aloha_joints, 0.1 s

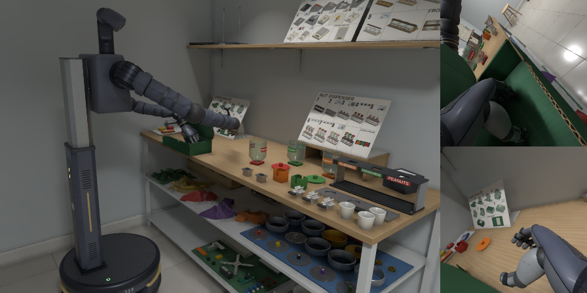R joints 55 27 -65 47 136 -38 -15, 688 -94 920, -12 88 -47, 99 13 0, 64, tips 15 7 124, 21 86 125, 4 86 125, -12 87 122, -27 88 109. L joints 43 27 -63 76 74 -48 -61, 557 63 798, 24 0 -97, -4 100 -1, 74, tips 15 -3 125, 21 -91 125, 4 -92 125, -12 -92 122, -27 -94 108. Torso joints 757. Base. Camera -497 -1687 1354, 57 78 -26, 81 -58 2
[0.754, 0.475, -1.095, 1.332, 1.300, -0.846, -1.069, 0.77, 0.015, -0.003, 0.125, 0.021, -0.091, 0.125, 0.004, -0.092, 0.125, -0.012, -0.092, 0.122, -0.027, -0.094, 0.108, 0.958, 0.468, -1.141, 0.826, 2.382, -0.663, -0.264, 0.67, 0.015, 0.007, 0.124, 0.021, 0.086, 0.125, 0.004, 0.086, 0.125, -0.012, 0.087, 0.122, -0.027, 0.088, 0.109, 0.757, 0.000, 0.000, 0.000]

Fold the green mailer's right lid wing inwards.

[0.786, 0.417, -1.091, 1.197, 1.389, -0.933, -1.122, 0.78, 0.015, -0.003, 0.124, 0.021, -0.092, 0.126, 0.004, -0.093, 0.125, -0.012, -0.092, 0.122, -0.027, -0.094, 0.108, 0.962, 0.455, -1.138, 0.800, 2.384, -0.675, -0.273, 0.67, 0.015, 0.007, 0.124, 0.021, 0.086, 0.125, 0.004, 0.087, 0.125, -0.012, 0.087, 0.122, -0.027, 0.089, 0.109, 0.756, 0.000, 0.000, 0.000]
